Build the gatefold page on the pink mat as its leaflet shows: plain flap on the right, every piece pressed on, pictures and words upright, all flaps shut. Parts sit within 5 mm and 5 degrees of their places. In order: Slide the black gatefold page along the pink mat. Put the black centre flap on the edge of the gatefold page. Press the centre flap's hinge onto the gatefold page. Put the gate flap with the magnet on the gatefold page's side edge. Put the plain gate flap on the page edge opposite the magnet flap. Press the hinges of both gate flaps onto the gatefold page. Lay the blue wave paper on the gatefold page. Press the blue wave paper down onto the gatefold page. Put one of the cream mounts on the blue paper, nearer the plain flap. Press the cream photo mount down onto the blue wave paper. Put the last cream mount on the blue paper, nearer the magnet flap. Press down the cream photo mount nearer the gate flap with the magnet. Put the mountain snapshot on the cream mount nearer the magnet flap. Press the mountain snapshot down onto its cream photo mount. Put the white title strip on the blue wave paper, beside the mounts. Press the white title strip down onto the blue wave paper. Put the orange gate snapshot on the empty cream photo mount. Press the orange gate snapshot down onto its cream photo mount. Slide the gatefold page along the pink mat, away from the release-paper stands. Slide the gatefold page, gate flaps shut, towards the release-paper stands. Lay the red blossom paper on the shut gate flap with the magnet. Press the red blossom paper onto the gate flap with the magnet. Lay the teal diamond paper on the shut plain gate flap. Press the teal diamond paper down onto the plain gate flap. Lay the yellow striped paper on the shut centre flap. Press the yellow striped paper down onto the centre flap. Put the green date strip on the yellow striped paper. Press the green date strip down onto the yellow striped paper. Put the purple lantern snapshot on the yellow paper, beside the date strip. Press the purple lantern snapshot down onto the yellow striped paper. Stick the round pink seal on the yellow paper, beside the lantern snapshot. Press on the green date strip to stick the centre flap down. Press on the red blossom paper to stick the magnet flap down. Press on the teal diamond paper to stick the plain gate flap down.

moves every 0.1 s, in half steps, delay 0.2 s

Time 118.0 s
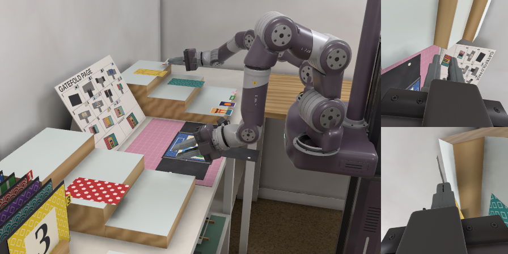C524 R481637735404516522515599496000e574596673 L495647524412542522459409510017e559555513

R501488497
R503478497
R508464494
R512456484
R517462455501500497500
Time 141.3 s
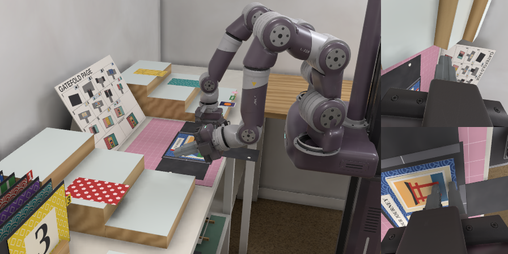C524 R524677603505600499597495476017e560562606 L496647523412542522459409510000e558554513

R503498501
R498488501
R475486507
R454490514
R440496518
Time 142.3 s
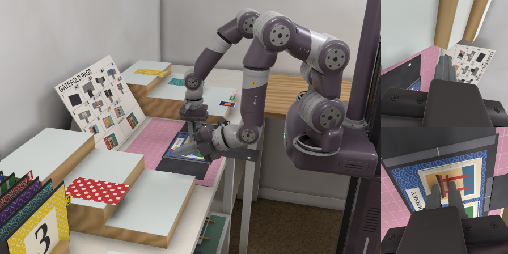C524 R511676606506600499597494476017e555568608 L495647523412542522459409510000e558554513

hold
hold
hold
R504510500500500500500
R504510500503500512500
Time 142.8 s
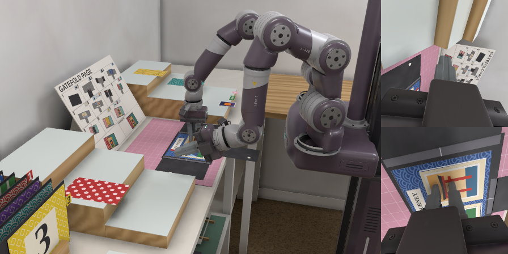C524 R510677606505600499597495476017e554568609 L496647523412542522459409510000e558555513

R505510502506500519500
R505510502505500515500
hold
R505508502499500494500
R506506499499500487500
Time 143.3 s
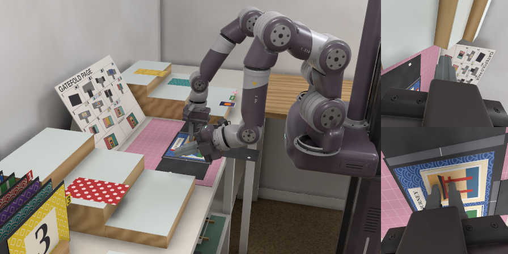C524 R510677606494600501597507476017e557565608 L496647523412542522459409510000e558555513

R522506495498500490500
R539504489
R552504484
R552504484
R550504485501502497500
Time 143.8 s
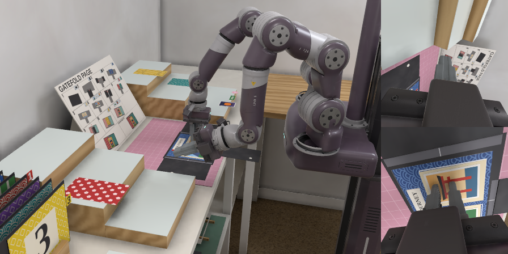C524 R514677605499600500597501476018e558564607 L495647523412542522459409510000e558554513

R548504485 L502500504
R551504486 L507502516500506500500
R549504487 L515506535500512500500
R535504491e505496496 L527512562501520502500e497516519
R516502497 L539520588502528504500
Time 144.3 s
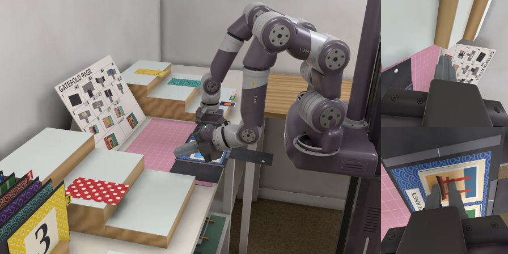C524 R526677601499600500597501475018e563560604 L496647525413542524459409511000e557555514

R507490501 L544528601502534504500
R505474502500498500500 L547534602502536504500
R500468504500492504500 L542544584502530504500
R496470511500482509500 L531552561501522502500
R488464518501468517500 L520552535
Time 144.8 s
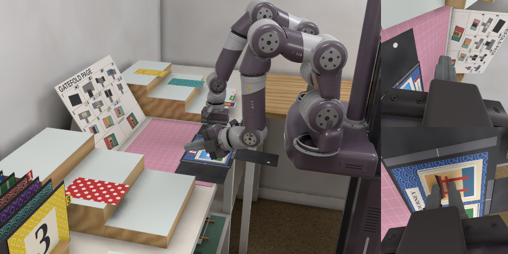C524 R528674600499600500597501477017e566557604 L506654548420540546466408520000e552564523

R482458528502460525500 L508540514500506500500
R470468537505472535500 L505522502
R465484544503490542500
R467492543501502543500
R472494541501508537500
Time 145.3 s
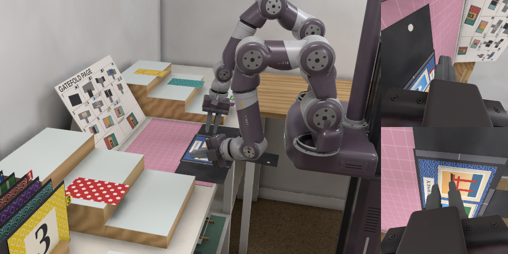C524 R523666607477597500597523501017e573551609 L509665554424539552468408522000e547573525

R476496539502510534500
R477492543502512534500
R482488543502512534500
R483484547503512536500
R486480552505514537500
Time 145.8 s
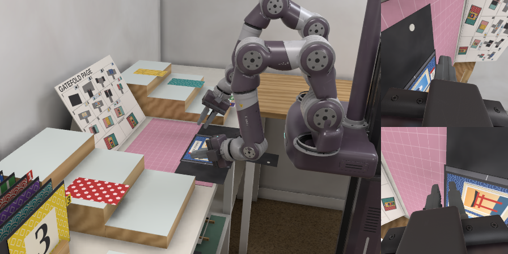C524 R515664617447585503584553495017e575552614 L509665554424539552468408522000e547573525

R489470568508520542500
R494462581508522549500
R511470569508512549500
R529484540508498542500
R550514489506476533500
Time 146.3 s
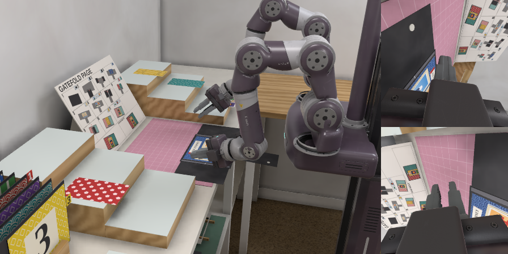C524 R512657634421559516558581488017e576557622 L509665554424539552468408522000e547573525

R561536445502458523500
R555540436499460513500
R540530452500470509500
R523516472498482505500
Re558506479
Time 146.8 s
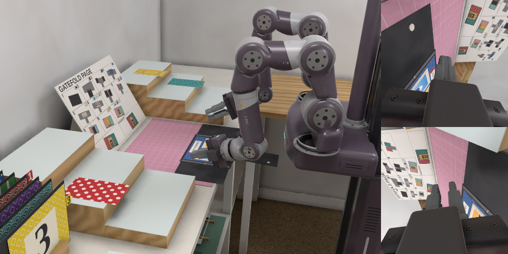C524 R525663628408540496540592502017e574572633 L509665555424539552468408522000e547573525

R505500496
hold
hold
hold
hold
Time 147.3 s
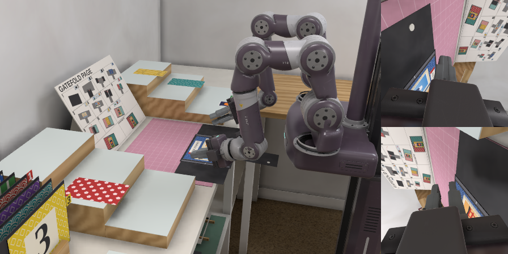C524 R526664625408539491538592504017e574574634 L509665555424539552468408522000e547573525

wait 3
R501498497 L501498502
Re557492466
Re558492468
hold
hold
B496500500
B485500500
B470499500
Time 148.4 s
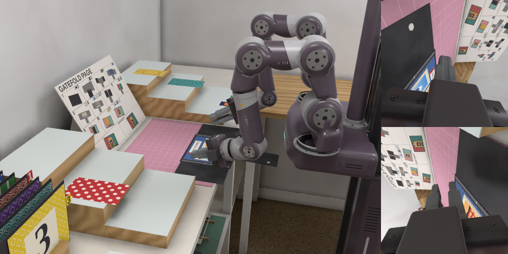C524 R526664625408539491539592504017e574574634 L509665555424540552467408522000e548573525

B457499501
B447499501
B442499501
B442498501
B450498501
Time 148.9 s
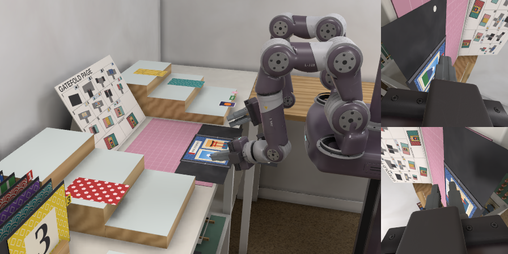C524 R549664620408539491538592504017e596573629 L532664549424539552468408522000e570573520

B461499500
B475500500
hold
hold
hold
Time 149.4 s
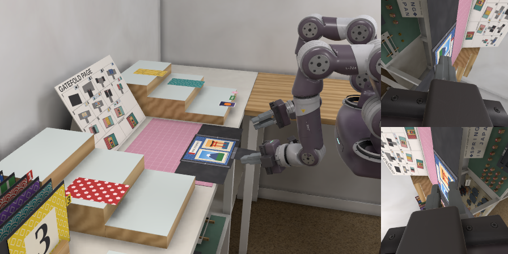C524 R567663616408538491538592504017e613574625 L549664545424539552468408522000e587573516

hold
hold
R504512514501510508483 L496514486503490507500
R498534531502522514500 L482534473506478515500
R495556548501536522500 L470556461509466520500
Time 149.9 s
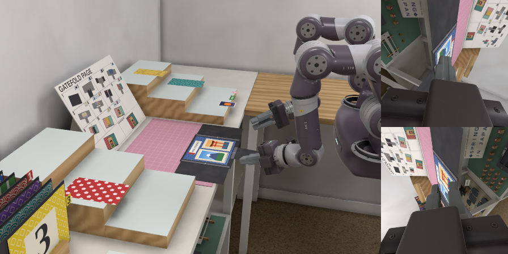C524 R566665617407537493537593503000e612576625 L548665545422538550469407521000e586575517

R495564557502542525500 L466564454510460524500
R493564553504538524500 L467564455510464522500
R485552541504530518500 L466554467508472518500
R477532528502518510500 L465534485505482511500
R470514516 L465516500
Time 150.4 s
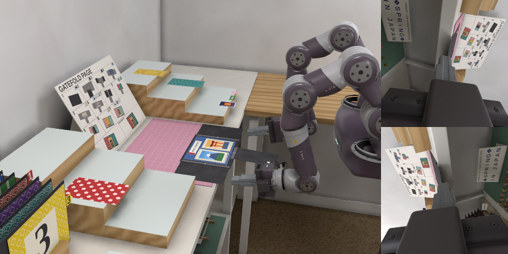C524 R562680629404519521518598496000e604603622 L538681535406519528482402505000e581603522

R474500509 L472502506
R483494505 L483494505
R492480501 L493480503
R499466498 L498466501
R501452497500498500500 L501454502500502500500
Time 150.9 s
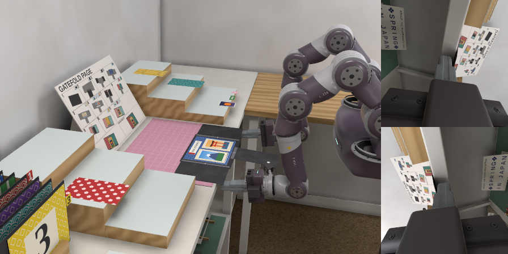C524 R556680632405517524517598496000e603603621 L532681536405517525484401504000e580603523

R500448496500496500500 L504448505500504500500
R499450492501494502500 L504450509500506500500
R498460490501492502500 L502460510500508500500
R499476494 L501476506
hold
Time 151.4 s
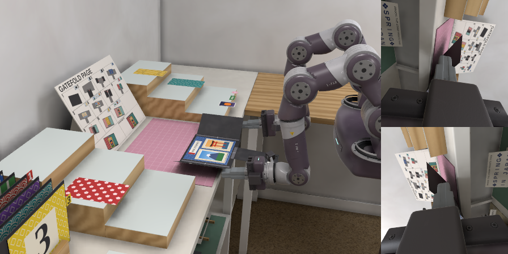C524 R556669630404517521517599497000e605591621 L532670537406518529483402505000e582591522

L502498499
hold
hold
hold
hold
R497484488499492498500 L502484510500508500500
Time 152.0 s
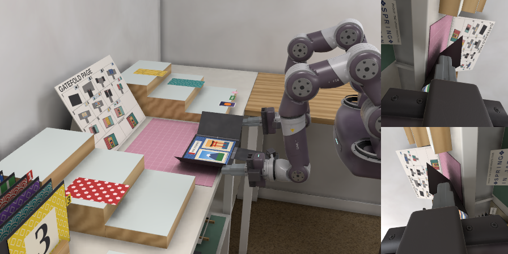C524 R556668630403517520517599497000e605590621 L532669538406517529483402505000e582590522

R492468477498484496500 L505468522499516498500
R486456464498474495500 L508456538498528495500
R483454453499466492500 L511454550497534493500
R480458441500460491500 L511458561494538492500
R477470434501460488500 L511470569493540490500
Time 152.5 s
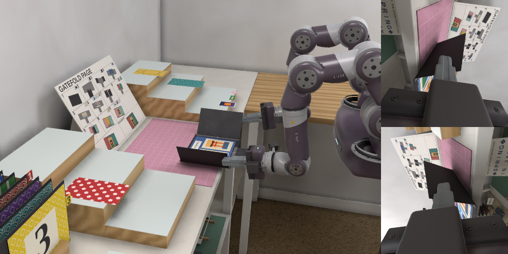C524 R553660623402521504521598499000e608580622 L533661545413521544481402510000e584580519

R474486431502464484500 L511486574490536487500
R471502430504466479500 L509502575486534484500
R470518437506468473500 L505518570483530481500
R467530445507470471500 L499530566480530478500
R467540460508474473500 L492540552478526479500
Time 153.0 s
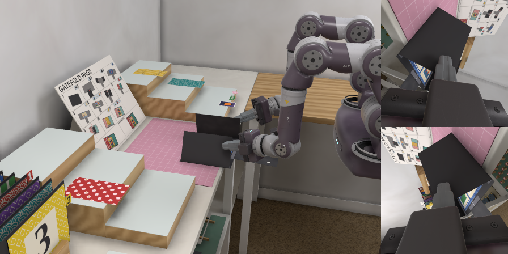C524 R546659606410537475535593510000e609570618 L535659563433536565475407526000e586571523

R468544472510478474500 L486544539479522481500
R476540484510482478500 L487540525483518486500
R485530491506488484500 L490528517487512490500
R494516496503494492500 L497514508493506494500
hold
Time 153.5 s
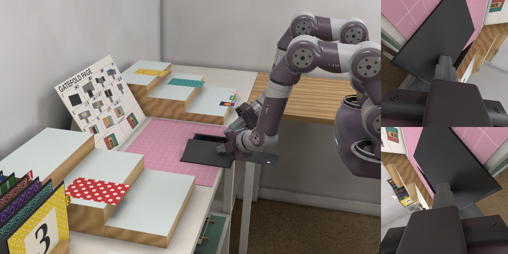C524 R538669599425556464550583524000e603571616 L532670573452556568468417546000e582572527

R502498499
hold
L500500500
hold
R502498499
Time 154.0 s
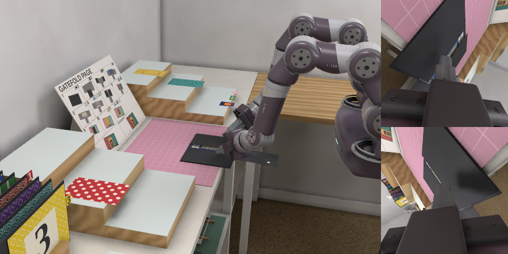C524 R538670599426557463551582525000e602571616 L532671573453557568468418547000e581572527

R502498499500498500500 L502496499500500500514
R497498493502488499500 L503490492
R488498483502474499500 L502480479
R482498473503458497500 L499464459
R476498469503444497500 L493450435501496502500
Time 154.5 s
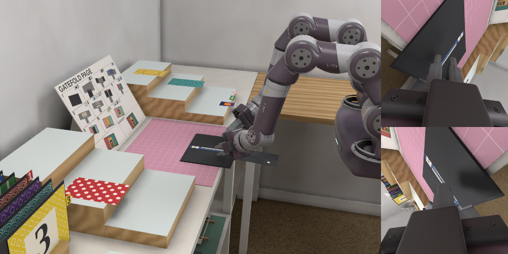C524 R537670598430558457549582531000e601572617 L532669571453557567468418547014e582571526

R475498467505436498500 L487444412502490504500
R477500467505432498500 L479446393504482505500
R477500467505432496500 L472450381506478508500
R478502470505434496500 L467456377507474510500
R485506480505448496500 L467462375507472510500
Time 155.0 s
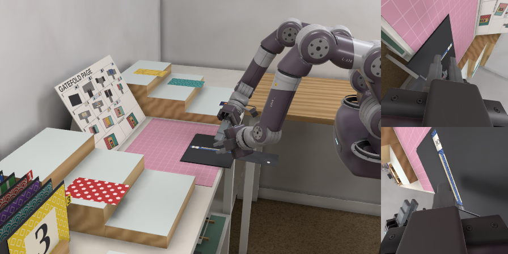C524 R530670589465562430527578556000e591579620 L527656548444553563466415541014e586561511

R493510488504466498500 L467460375507472510500
R497514493500484500500 L467460375507470510500
R501518497 L467460375506470508500
R502516499 L467460375506470508500
R503514501 L467460375507470510500
